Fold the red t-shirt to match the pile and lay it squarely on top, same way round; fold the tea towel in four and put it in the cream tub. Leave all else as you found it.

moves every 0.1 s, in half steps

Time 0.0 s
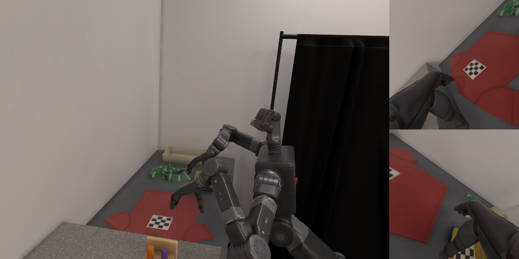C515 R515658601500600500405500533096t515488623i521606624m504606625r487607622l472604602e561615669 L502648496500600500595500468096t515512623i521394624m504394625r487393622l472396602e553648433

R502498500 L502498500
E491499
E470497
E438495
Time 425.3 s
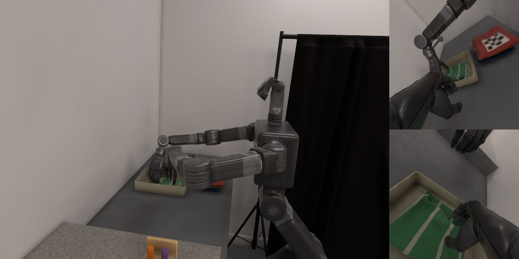C515 R458677621501599514477514404047t515516624i521578625m504578625r487578622l473580609e535619652 L482654570499600508518508402026t515474624i521433625m504432625r487432622l472430609e509598468

R505508515
R505506517
R507506517
R507506517
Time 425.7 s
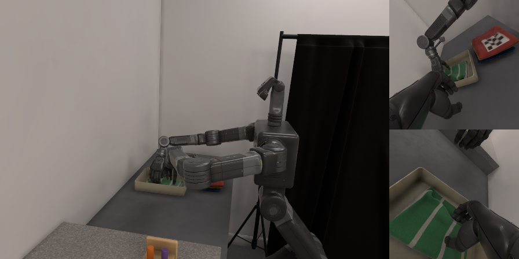C515 R459680624501599514477514404047t515516624i521578625m504578625r487578622l473580609e536620653 L482654570499600508518508402026t515474624i521433625m504432625r487432622l472430609e509598468

R508504519
R507504517
R505506513
R503508507
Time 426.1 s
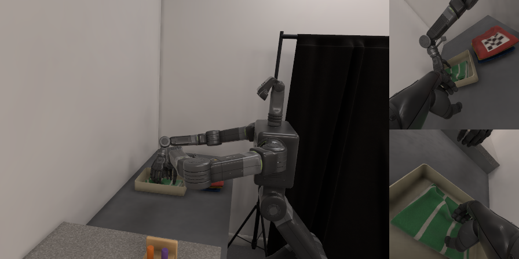C515 R459681628501599514477513404047t515516624i521578625m504578625r487578622l473580609e537620654 L482654570499600508518508402026t515474624i521433625m504432625r487432622l472430609e509598468

R502508502
R502508500
R502506500
Ri500499500
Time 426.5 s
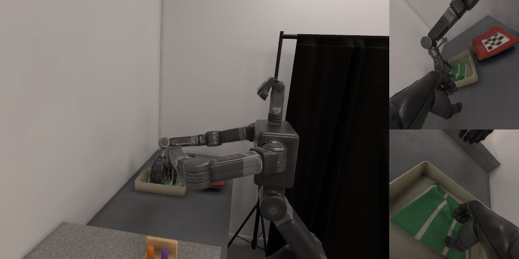C515 R459683628501599514477513404047t515516624i521578625m504578625r487578622l473580609e537621653 L482654570499600508518508402026t515474624i521433625m504432625r487432622l472430609e509598468

R502500500
hold
hold
hold
Ri500500501
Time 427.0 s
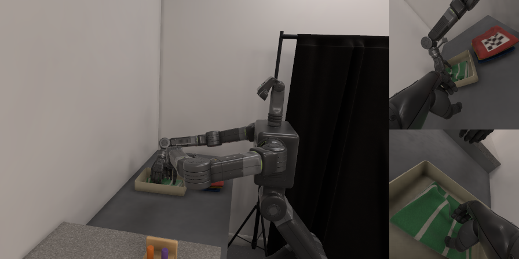C515 R459684628501599514477513404047t515516624i521578625m504578625r487578622l473580609e537621653 L482654570499600508518508402026t515474624i521433625m504432625r487432622l472430609e509598468

hold
R502498502
Rm501500500
hold
Ri500499499
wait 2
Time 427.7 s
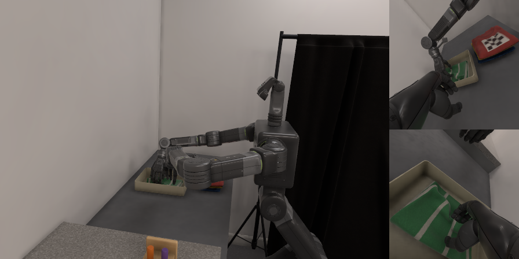C515 R459684628501599514477513404046t515516624i521577625m505578625r487578622l473580609e537621653 L482654570499600508518508402026t515474624i521433625m504432625r487432622l472430609e509598468

R502500500m499500500
R502502498
R501502496i499500500
R501502496
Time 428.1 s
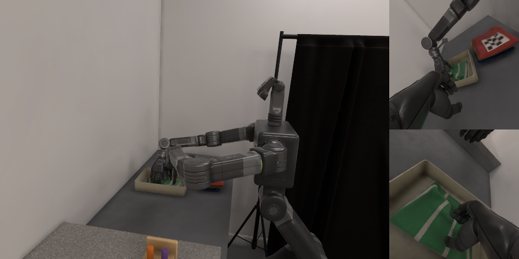C515 R459684628501599514477513404046t515516624i521577625m504577625r487578622l473580609e537621653 L482654570499600508518508402026t515474624i521433625m504432625r487432622l472430609e509598468

R501500496
R501500494i500501500
R500498492m500501500
R500498492
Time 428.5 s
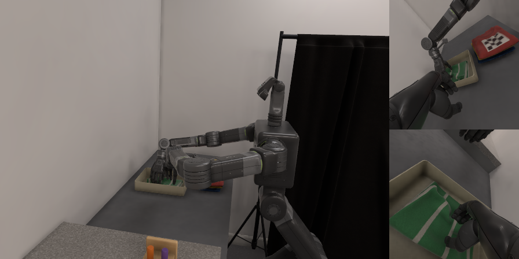C515 R459684627501599514477513404046t515516624i520577625m504577625r487578622l473580609e536621652 L482654570499600508518508402026t515474624i521433625m504432625r487432622l472430609e509598468

R498498490i501502501
R498498490
R500498488
R500500488
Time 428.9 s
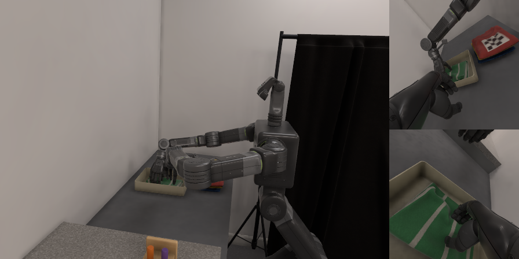C515 R459684625501599514477513404046t515516624i521577626m504578625r487578622l473580609e536621651 L482654570499600508518508402026t515474624i521433625m504432625r487432622l472430609e509598468

R500500488i500502500
R498498490
R499498492i500503500
R499498494i500503500
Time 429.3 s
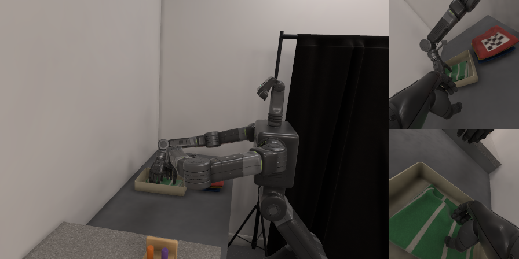C515 R458684623501599514477513404046t515516624i521577626m504578625r487578622l473580609e535622650 L482654570499600508518508402026t515474624i521433625m504432625r487432622l472430609e509598468

R501498496i500503500
hold
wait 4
R502500498
R501500496i500501500
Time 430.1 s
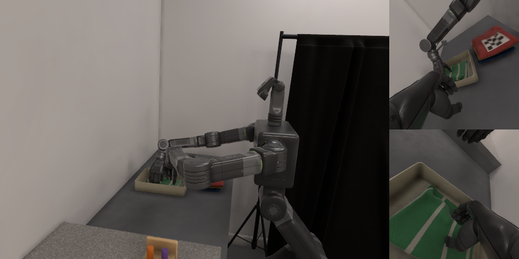C515 R458684623501599514477513404047t515516624i521578625m504578625r487578622l473580609e535622650 L482654570499600508518508402026t515474624i521433625m504432625r487432622l472430609e509598468

R500500492498500500500
R500500490496500501500
R500500490496500501500
R498500490496500501500
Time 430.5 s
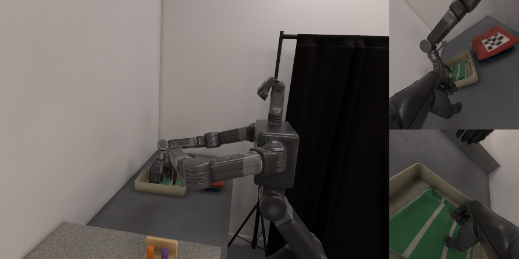C515 R458685621501599511477511403046t515516624i521577625m504578625r487578622l473580609e535622649 L482654570499600508518508402026t515474624i521433625m504432625r487432622l472430609e509598468

R498500490
R500500490498500500500
R500498490496500501500
R500500490i500503500
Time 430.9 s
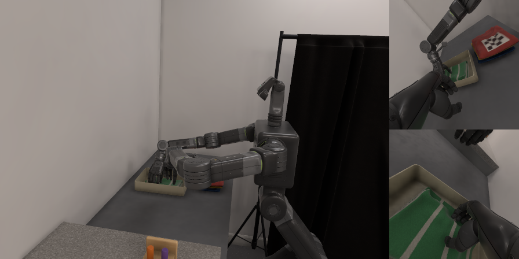C515 R457685619501600510477509403046t515516624i521577625m504578625r487578622l473580609e534623648 L482654570499600508518508402026t515474624i521433625m504432625r487432622l472430609e509598468

R500500492498500500500
R501500494498500502500
R501500494
R501498496498500500500
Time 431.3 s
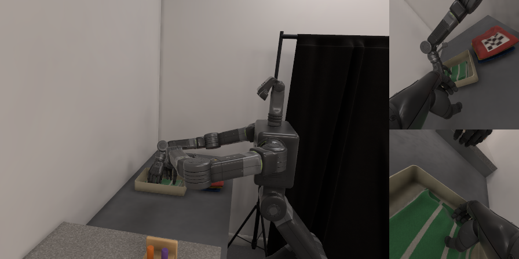C515 R457685618500600507477507403047t515516624i521577625m504578625r487578622l473580609e534623647 L482654570499600508518508402026t515474624i521433625m504432625r487432622l472430609e509598468

hold
hold
hold
R502494500i501502501m501500501
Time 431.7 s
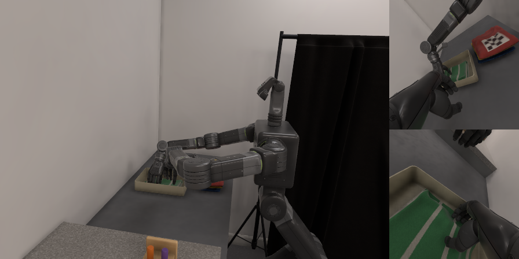C515 R457685617500600507477506403047t515516624i521578625m504578625r487578622l473580609e534623647 L482654570499600508518508402026t515474624i521433625m504432625r487432622l472430609e509598468

R504488501e499490506
R504478501
R507472503i500498499m500500499
R507472503
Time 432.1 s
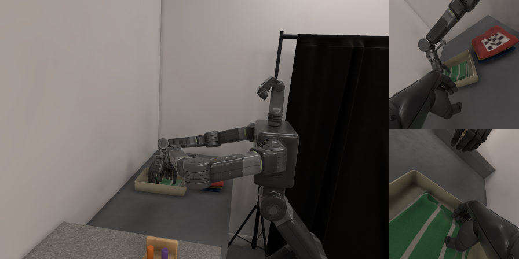C515 R457682618500600507477507403048t515516624i522580626m505578626r487578622l473580609e535621650 L482654570499600508518508402026t515474624i521433625m504432625r487432622l472430609e509598468

R507472503
R506470501i499499500
R507472503
R506474501
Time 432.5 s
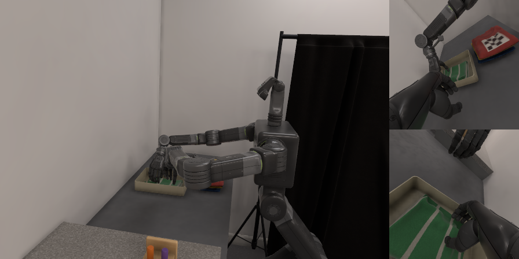C515 R458676618500600507477507403047t515516624i521578625m504578625r487578622l473580609e536620652 L482654570499600508518508402026t515474624i521433625m504432625r487432622l472430609e509598468

R504478501
R504482501
R504486501
hold
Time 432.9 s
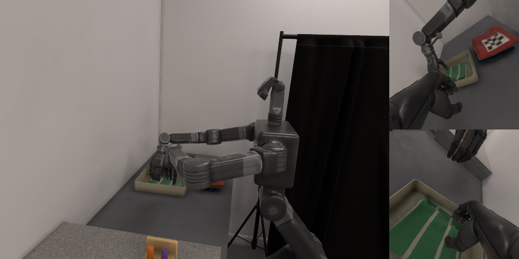C515 R459673619500600507477507403047t515516624i521577625m504578625r487578622l473580609e536618654 L482654570499600508518508402026t515474624i521433625m504432625r487432622l472430609e509598468

hold
hold
R496498501500502500500
R491498504502506502500
R485496509502510502500
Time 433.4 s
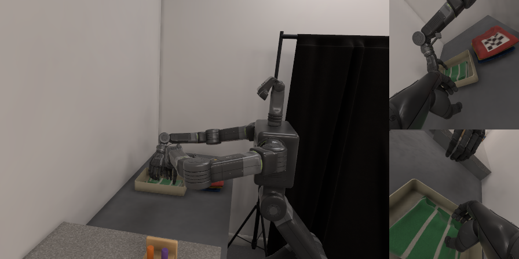C515 R457673619500600507475507403047t515516624i521577625m504578625r487578622l473580609e536618653 L482654570499600508518508402026t515474624i521433625m504432625r487432622l472430609e509598468

R482498512502512502500
R480498514500512502500
R482498512500512502500
R482498512502512502500
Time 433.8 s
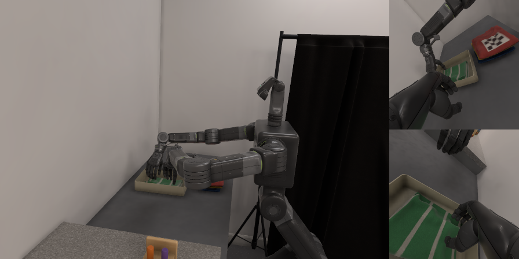C515 R454673621500600508468507406047t515516624i521577625m504578625r487578622l473580609e534617652 L482654570499600508518508402026t515474624i521433625m504432625r487432622l472430609e509598468

R484498511502512502500
R485498509503512504500
R487498508503512504500
R489498508502512502500
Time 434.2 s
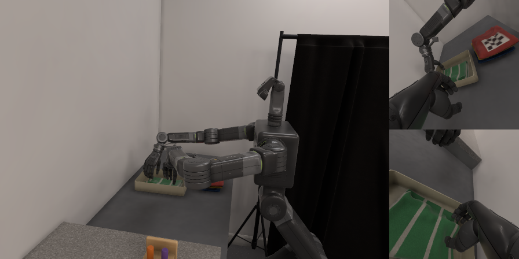C515 R449673624499600510458508409047t515516624i521577625m504578625r487578622l473580609e533617650 L482654570499600508518508402026t515474624i521433625m504432625r487432622l472430609e509598468

R491498508500512502500
R493500505500512502500
R495500505502512502500
R497500505502510502500
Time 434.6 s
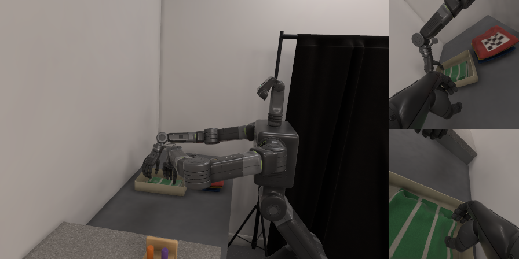C515 R447673625499599510451509413047t515516624i521577625m504578625r487578622l473580609e533617650 L482654570499600508518508402026t515474624i521433625m504432625r487432622l472430609e509598468

R499502504500508502500
R500508502
R500512502
R500516502
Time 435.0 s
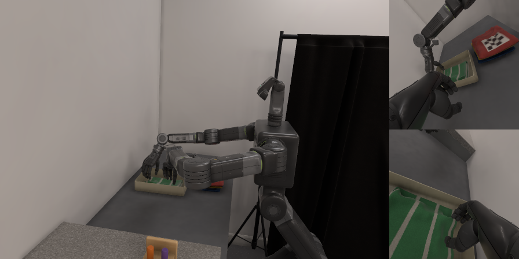C515 R447675626499599511447508415047t515516624i521577625m504578625r487578622l473580609e534617650 L482654570499600508518508402026t515474624i521433625m504432625r487432622l472430609e509598468

R500520502
R500520500
R502520500
R502518500
